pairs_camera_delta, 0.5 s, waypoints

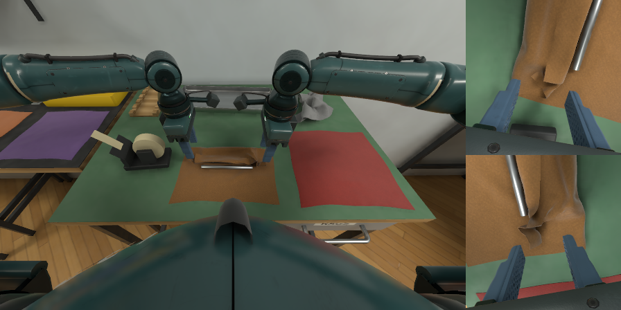R 90 -13 457, -7 64 77, 0 -77 64, 44. L -119 -24 477, 7 64 76, -1 76 -64, 52. Base. Head 0 50. Camera 1225, 0 -64 -77

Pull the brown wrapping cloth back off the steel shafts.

R: position x=+3 y=+29 z=+17 rotation rx=-0.1 ry=+0.0 rz=+0.0 | L: position x=-2 y=+25 z=+23 | base forward=+0 left=+0 turn_left=+0.0 | head pan=+0.1 tilt=+0.0
